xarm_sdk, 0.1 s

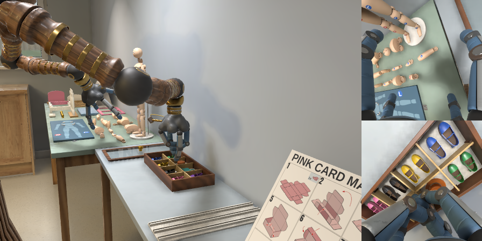R 667 -17 67, 0 0 -100, 100 9 0, 0, tips 0 35 114, -10 -1 160, -1 -8 139, -19 0 179. L 447 467 180, 52 35 -78, 45 -89 -10, 195, tips 0 110 179, 110 0 179, 0 -110 179, -110 0 179. Base. Camera 278 -1301 500, 30 93 -21, 95 -31 0
right.set_servo_cartesian([667.5, -17.0, 66.8, -179.7, 0.0, 94.9])
right.set_gripper_position(0)
right.move_thumb(0.0, 35.3, 113.9)
right.move_index(-9.6, -0.7, 159.8)
right.move_middle(-0.9, -7.7, 138.7)
right.move_ring(-19.4, 0.1, 179.2)
left.set_servo_cartesian([447.3, 467.1, 180.0, -172.7, -38.1, 22.4])
left.set_gripper_position(850)
left.move_thumb(0.0, 109.7, 178.8)
left.move_index(109.8, 0.0, 178.8)
left.move_middle(0.0, -109.8, 178.8)
left.move_ring(-109.8, 0.0, 178.8)
base.move(0.0, 0.0, 0.0)

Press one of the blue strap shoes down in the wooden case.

right.set_servo_cartesian([667.4, -16.8, 66.9, -179.9, 0.0, 94.9])
right.move_thumb(0.0, 34.3, 119.9)
right.move_index(-20.9, -0.1, 147.3)
right.move_middle(-0.1, -15.8, 127.8)
right.move_ring(-19.3, 0.1, 179.2)
left.set_servo_cartesian([447.2, 467.0, 180.1, -172.6, -38.1, 22.4])
base.move(0.0, -0.1, 0.0)
